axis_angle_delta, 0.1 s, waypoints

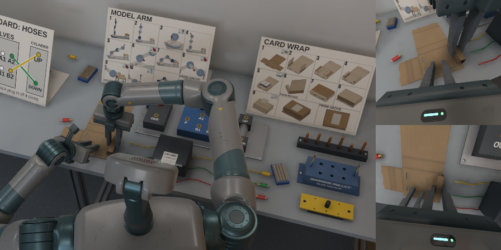R 597 82 30, 3 8 -100, -34 -94 -8, 22. L 597 158 19, 60 -40 -69, -56 -83 0, 22. Base. Camera -540 -14 1488, 63 -9 -77, -10 -99 4

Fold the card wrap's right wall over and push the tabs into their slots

right position: 0.1 0.4 -0.4; rotation: -0.97 0.25 0.02 2.3; gripper: 1.8
left position: -0.1 0.0 -1.8; rotation: 0.50 0.87 0.02 2.4
base: 0.0 0.0 0.0
